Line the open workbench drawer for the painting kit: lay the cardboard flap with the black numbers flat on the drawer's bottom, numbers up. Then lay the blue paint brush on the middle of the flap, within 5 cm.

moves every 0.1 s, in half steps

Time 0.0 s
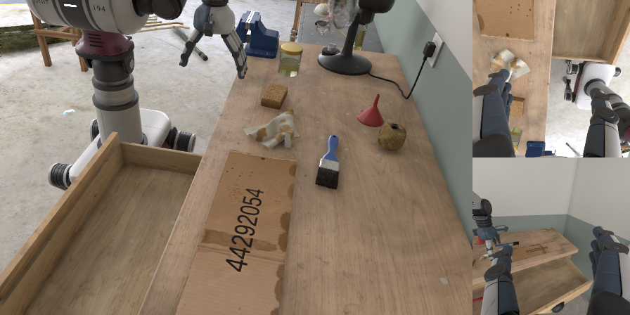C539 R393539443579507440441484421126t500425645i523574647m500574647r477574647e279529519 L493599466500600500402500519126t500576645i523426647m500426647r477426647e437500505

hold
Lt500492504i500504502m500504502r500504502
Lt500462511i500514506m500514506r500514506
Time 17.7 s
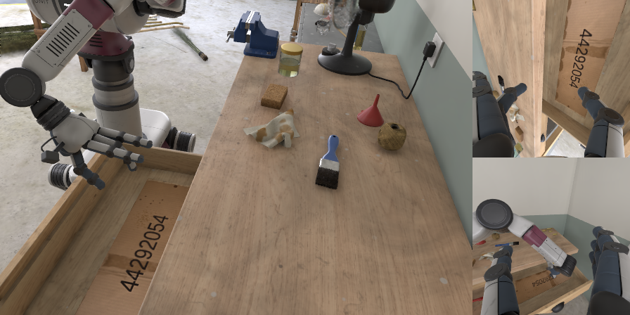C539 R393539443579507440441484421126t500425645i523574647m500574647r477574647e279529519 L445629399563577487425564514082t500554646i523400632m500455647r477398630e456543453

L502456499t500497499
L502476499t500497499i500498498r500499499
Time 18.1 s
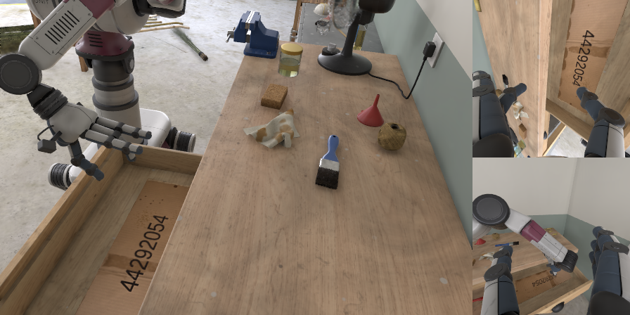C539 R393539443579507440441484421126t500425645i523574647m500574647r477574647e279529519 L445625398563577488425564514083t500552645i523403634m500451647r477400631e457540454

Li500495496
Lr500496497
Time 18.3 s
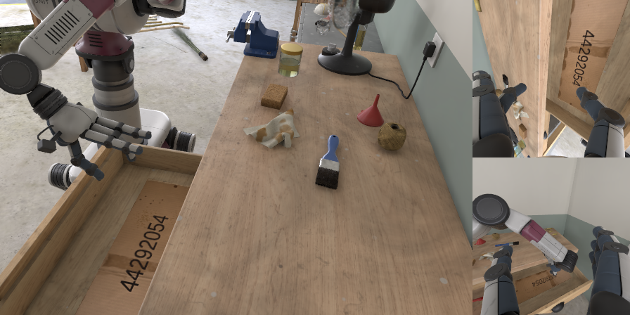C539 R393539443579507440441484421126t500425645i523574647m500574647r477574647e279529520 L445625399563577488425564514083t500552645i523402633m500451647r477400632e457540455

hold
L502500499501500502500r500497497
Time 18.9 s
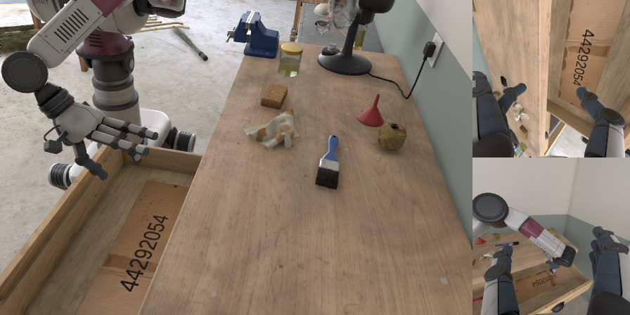C539 R393539443579507440441484421126t500425645i523574647m500574647r477574647e279529520 L448624397559580489422560517083t500552645i523399631m500451647r477397629e461540455

L538490488504502517500e561500504
L547488487506502520500i500497497e576504508
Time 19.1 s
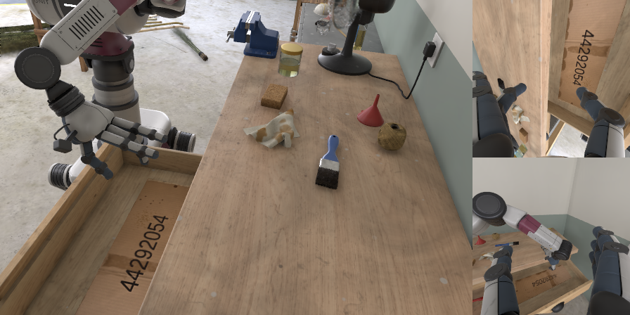C539 R393539443579507440441484421126t500425645i523574647m500574647r477574647e279529520 L453623396554584490418554519083t500552645i523400631m500451647r477397629e467539455

L554488487506504523500e586508511
L560486485504504524500e592512517
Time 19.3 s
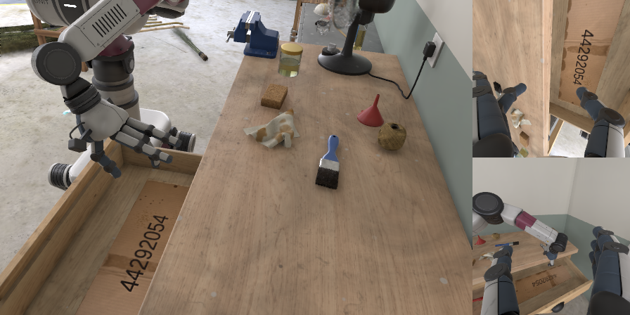C539 R393539443579507440441484421126t500425645i523574647m500574647r477574647e279529520 L458622394546588491414547521083t500552645i523399631m500451647r477397629e476540456

L569484487502506528500e599514524
L577482488501506529500e603516533
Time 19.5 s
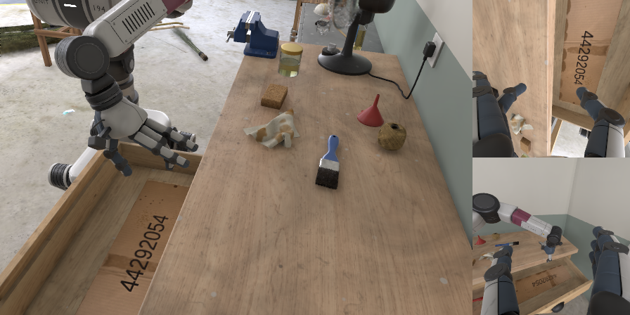C539 R393539443579507440441484421126t500425645i523574647m500574647r477574647e279529520 L466620393536593491410537523083t500552645i523400631m500451647r477397629e486542459

L585480490497506531500e609524541
L592482492494508531500e611530552
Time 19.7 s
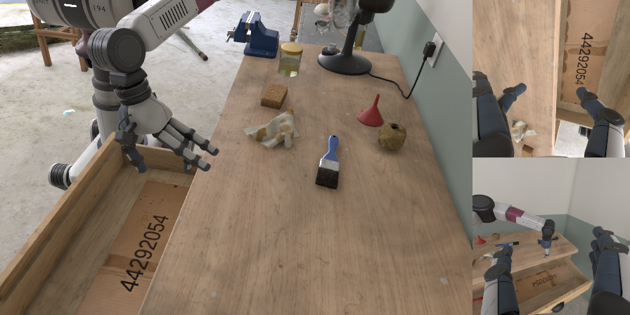C539 R393539443579507440441484421126t500425645i523574647m500574647r477574647e279529519 L475618392525596490407527525083t500552645i523400631m500451647r477397629e498544463

L599480495490508531500e609536559
L606480502487508531500e607542570
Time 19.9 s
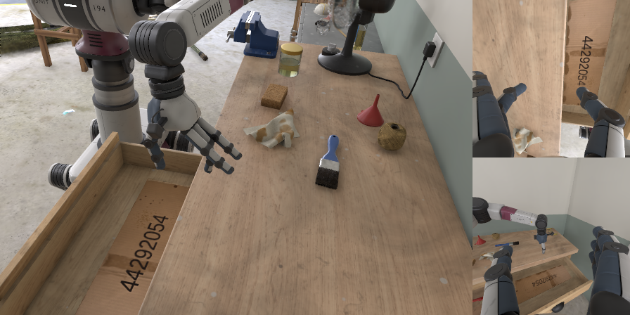C539 R393539443579507440441484421126t500425645i523574647m500574647r477574647e279529519 L485616391514598485405517527083t500552645i523400631m500451647r477397629e509548469

L612484507483506529500e601550576
L617486514481506528500e597562584
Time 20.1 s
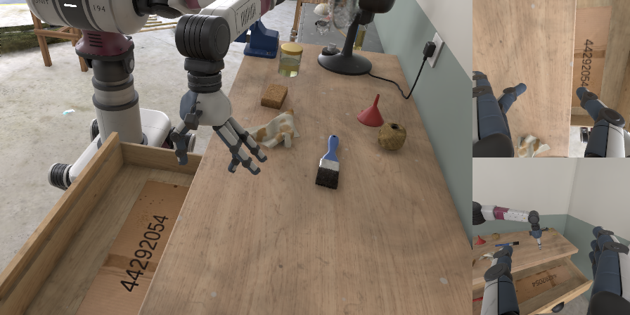C539 R393539443579507440441484421126t500425645i523574647m500574647r477574647e279529520 L497614392503598479405509529083t500552645i523400631m500451647r477397629e520553477

L620490522477504526500e587568591
L625494530476502521500e576570596
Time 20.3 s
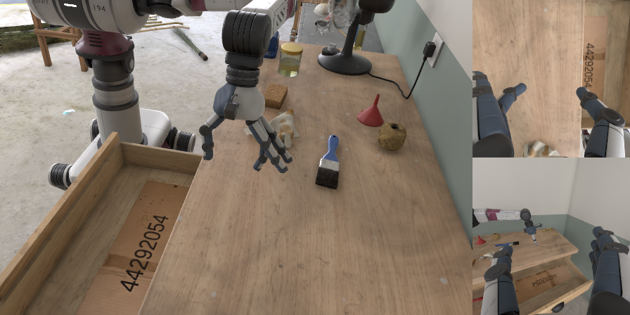C539 R393539443579507440441484421126t500425645i523574647m500574647r477574647e279529519 L510613394493595470405502530083t500552645i523400631m500451647r477397629e530560486

L624500538475502520500
L621504545473500517500
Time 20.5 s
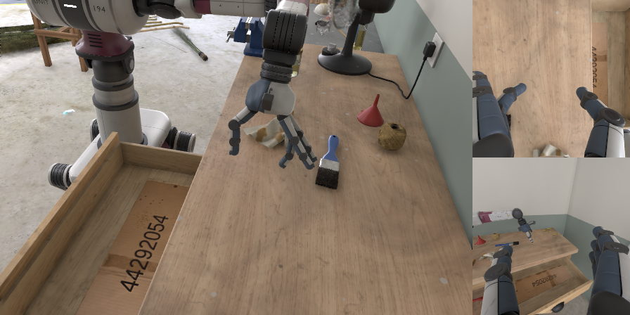C539 R393539443579507440441484421126t500425645i523574647m500574647r477574647e279529520 L523613398486591462405498530083t500552645i523400631m500451647r477397629e537568497

L620510553473498514500
L614516560474496508500
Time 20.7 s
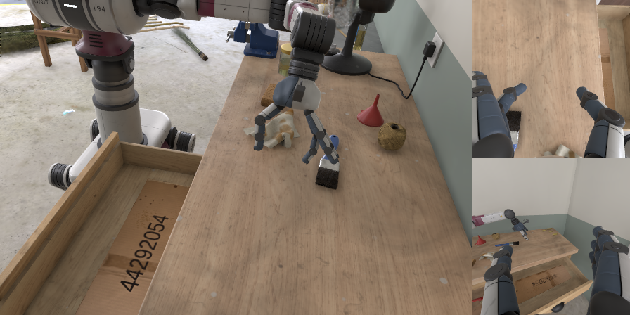C539 R393539443579507440441484421126t500425645i523574647m500574647r477574647e279529520 L536614404482586452405497530083t500552645i523400631m500451647r477397629e541576507

L608522564476494507500e519572594
L600524567476492504500e509568586
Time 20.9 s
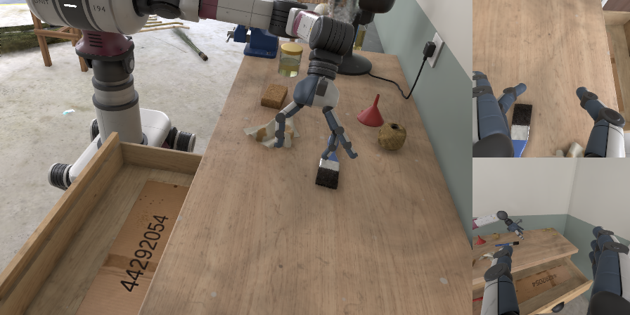C539 R393539443579507440441484421126t500425645i523574647m500574647r477574647e279529520 L547616411481581444404497528083t500552645i523400631m500451647r477397629e543585517

L592526570480492502500
L579528569481492501500
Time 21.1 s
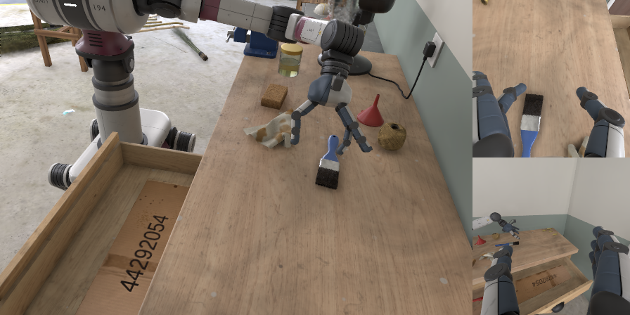C539 R393539443579507440441484421126t500425645i523574647m500574647r477574647e279529519 L556619418483576438403499525083t500552645i523400631m500451647r477397629e544592526

L569530564486492500500
L560528558487492499500
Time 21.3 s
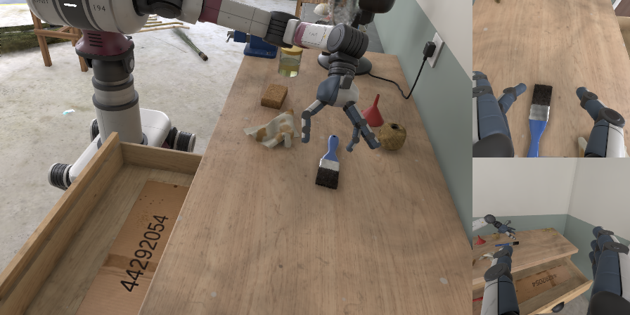C539 R393539443579507440441484421126t500425645i523574647m500574647r477574647e279529519 L563622425484573433403500523083t500552645i523400631m500451647r477397629e543598533

L549526554489492498500
L539524546492492498500
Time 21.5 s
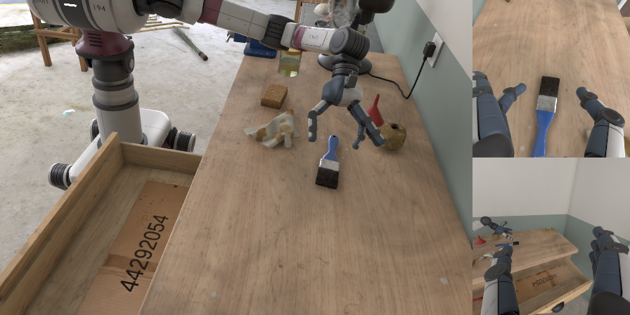C539 R393539443579507440441484421126t500425645i523574647m500574647r477574647e279529519 L568624430487570430402501520083t500552645i523400631m500451647r477397629e541603538

L529518536494494499500
L519512524494496499500
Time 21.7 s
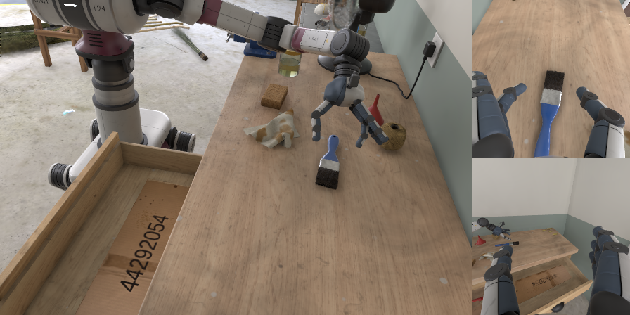C539 R393539443579507440441484421126t500425645i523574647m500574647r477574647e279529519 L571626433488569428402502518083t500552645i523400631m500451647r477397629e540605541

L509508513
hold
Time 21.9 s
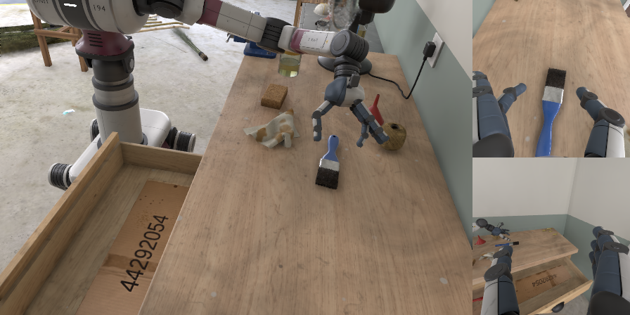C539 R393539443579507440441484421126t500425645i523574647m500574647r477574647e279529519 L572627434489568427402502517083t500552645i523400631m500451647r477397629e539607543

hold
L500502500t500499500i500498498
L500516500t500495500m500504500
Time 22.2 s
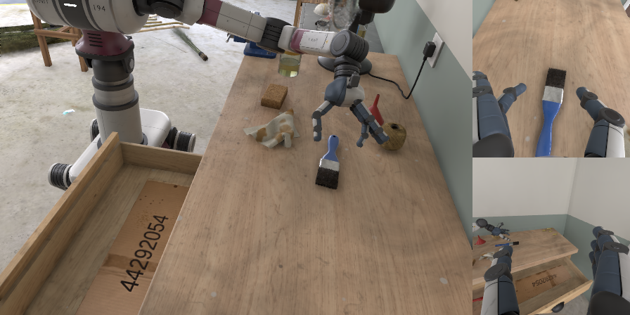C539 R393539443579507440441484421126t500425645i523574647m500574647r477574647e279529519 L572627434489568428402502517083t500552645i523400631m500451647r477397629e539607543

L499532498
L498540497m500504500
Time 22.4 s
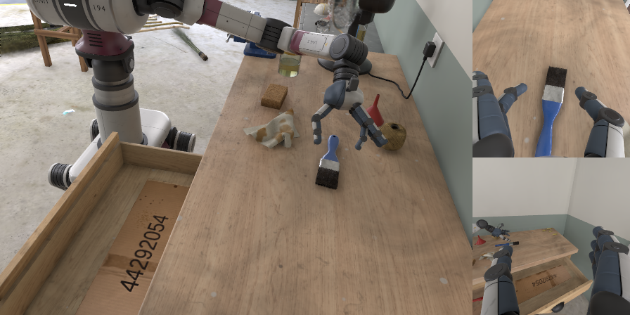C539 R393539443579507440441484421126t500425645i523574647m500574647r477574647e279529519 L572630434489568428402502517078t500549645i523400632m500453647r477397629e539608543

L498542497t500497500m500504500
L497542499
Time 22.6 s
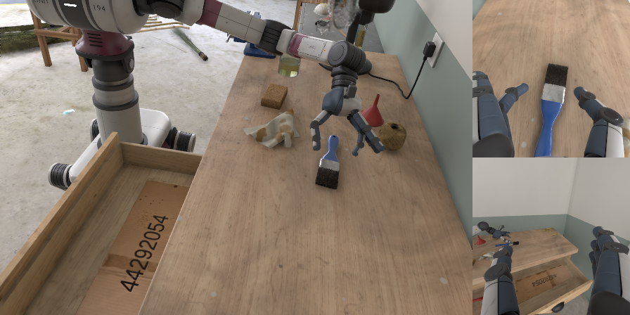C539 R393539443579507440441484421126t500425645i523574647m500574647r477574647e279529519 L572634434489568428402502517075t500547645i523400632m500455647r477397629e538609544

L497542499t500502500m500501500
L499542498t500494500i500498498m500512499r500503502
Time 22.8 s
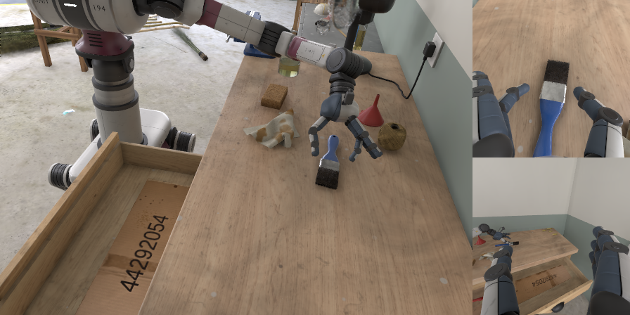C539 R393539443579507440441484421126t500425645i523574647m500574647r477574647e279529519 L571639434489568428402502517073t500547645i523400632m500456647r477397629e538610544

L498540497502500499500t500499500i500497497m500501500r500501500
L496534498t500494500i500498498m500509499r500501501
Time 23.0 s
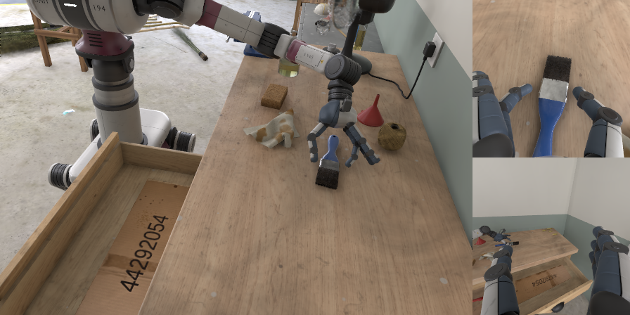C539 R393539443579507440441484421126t500425645i523574647m500574647r477574647e279529519 L571643434489568428402502517065t500545645i523401632m500462646r477399630e537612544

L497526499t500499500i500496496m500495500r500498499
L500516500i500497498
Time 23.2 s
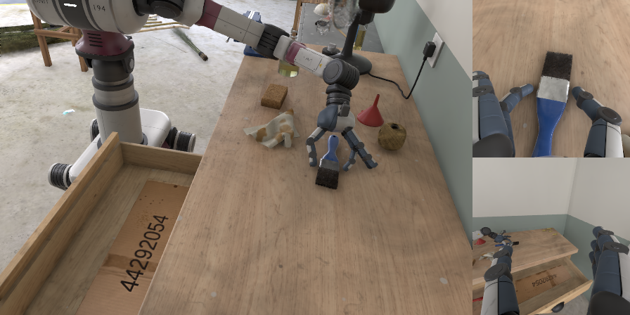C539 R393539443579507440441484421126t500425645i523574647m500574647r477574647e279529519 L571646433489568428402502517063t500544645i523401633m500463646r477398629e537612544

Lt500501500
Li500496496
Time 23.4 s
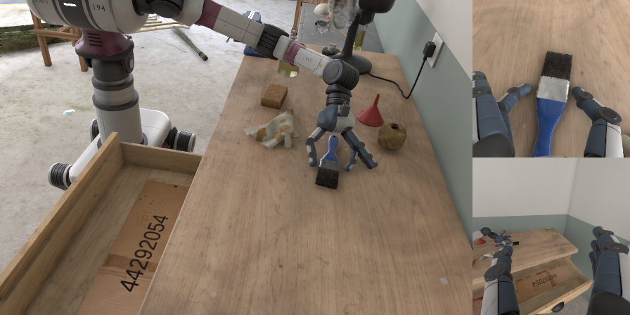C539 R393539444579507440441484421126t500425645i523574647m500574647r477574647e279529519 L571646433489568428402502517067t500543645i523400632m500459646r477397629e537612544

Li500498498r500499499
hold
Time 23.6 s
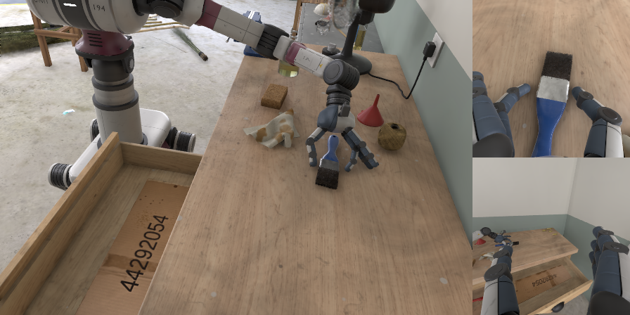C539 R393539443579507440441484421126t500425645i523574647m500574647r477574647e279529519 L571646433489568428402502517069t500544645i523398629m500457646r477397629e537612543

L500508500t500495500m500505500r500501500
L500506500
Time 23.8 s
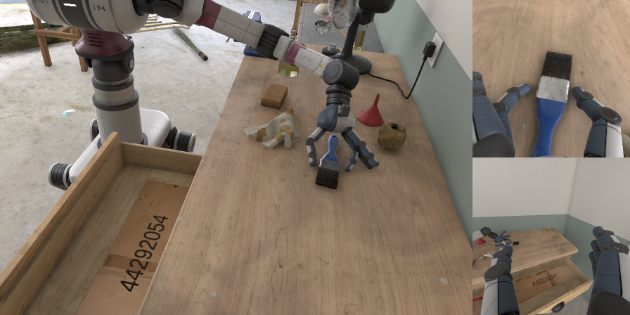C539 R393539443579507440441484421126t500425645i523574647m500574647r477574647e279529519 L571646433489568428402502517067t500543645i523398629m500459646r477398629e537612543

L501502502m500505500
L503496501t500495500m500505500
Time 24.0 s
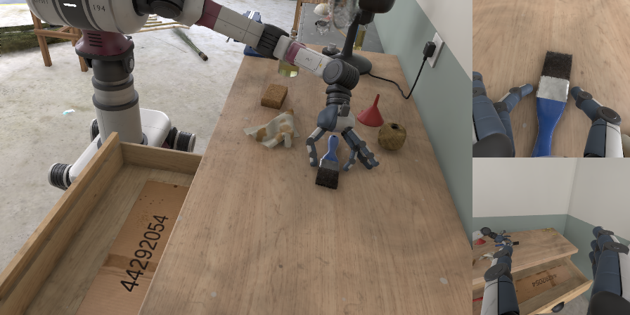C539 R393539443579507440441484421126t500425645i523574647m500574647r477574647e279529519 L571646434489568428402502517062t500541645i523398629m500462646r477399631e537612544

L500486500t500495500m500505500
L494474499t500495500m500505500
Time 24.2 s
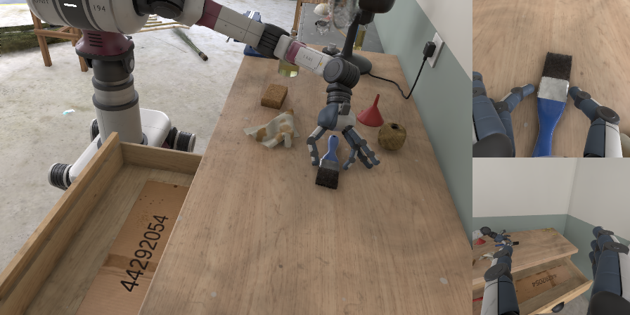C539 R393539443579507440441484421126t500425645i523574647m500574647r477574647e279529519 L571644433489569428402502517056t500539645i523398629m500465647r477401633e537612544

L490460502t500495500m500505500
L485448503t500495500m500505500
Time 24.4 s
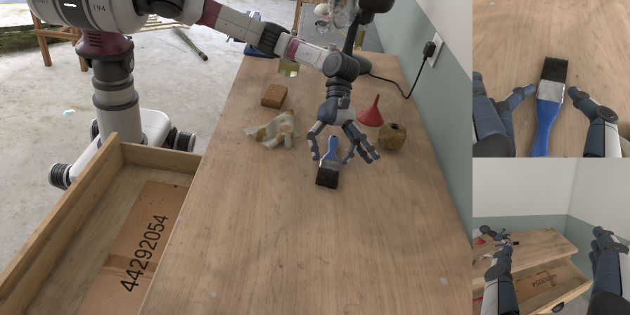C539 R393539443579507440441484421126t500425645i523574647m500574647r477574647e279529519 L570639434489569428402503517051t500536645i523398629m500467647r477402633e538611544

L485446503t500495500m500505500
L488456501t500495500m500505500
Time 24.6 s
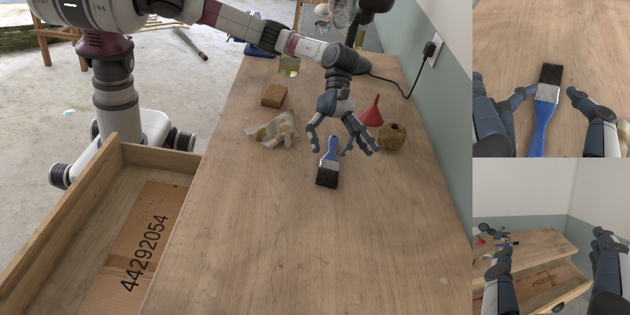C539 R393539443579507440441484421126t500425645i523574647m500574647r477574647e279529519 L568634434489569428402503517046t500534645i523398629m500470647r477402633e538609545

L493474500t500495500m500505500
L497488499t500495500m500505500
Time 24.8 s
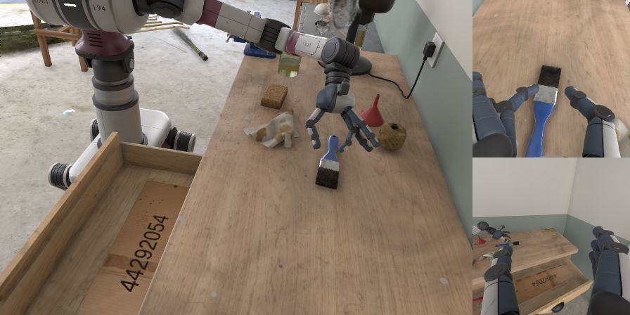C539 R393539443579507440441484421126t500425645i523574647m500574647r477574647e279529519 L567631434489569428402503517040t500531645i523398629m500473647r477402633e538608545

Lt500495500m500505500
Lt500495500m500505500
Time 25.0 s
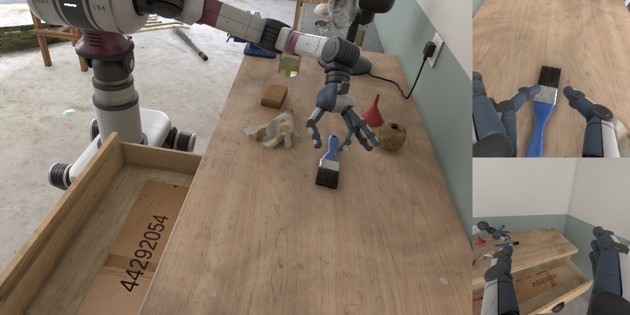C539 R393539443579507440441484421126t500425645i523574647m500574647r477574647e279529519 L567631434489569428402503517035t500529645i523398629m500476647r477402633e538608545

Lt500495500m500505500
Lt500495500m500505500
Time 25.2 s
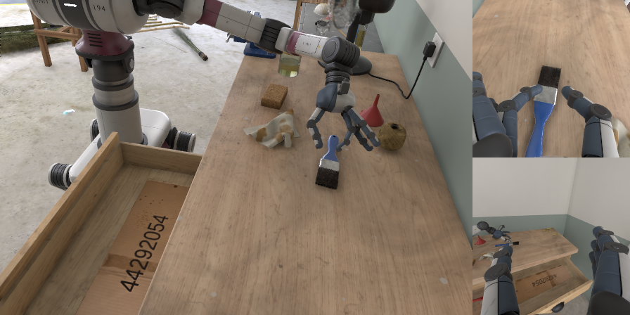C539 R393539443579507440441484421126t500425645i523574647m500574647r477574647e279529519 L567631434489569428402503517031t500526645i523398629m500478647r477402633e538608545

Lt500495500m500505500
Lt500495500m500505500
